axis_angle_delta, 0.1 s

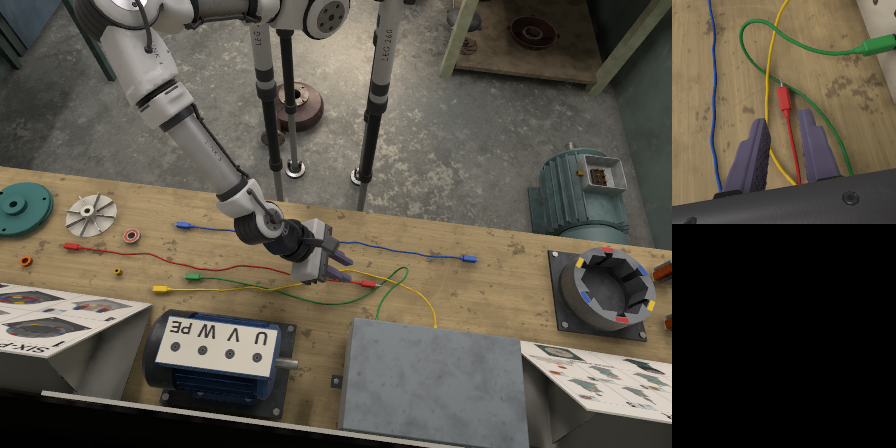R 662 121 80, -1 68 -73, 100 1 -1, 25. Camera 966 106 854, -46 -2 -89, -12 99 4

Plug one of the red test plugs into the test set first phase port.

position: 0.0 0.7 -0.7; rotation: -0.10 -0.61 -0.79 0.1
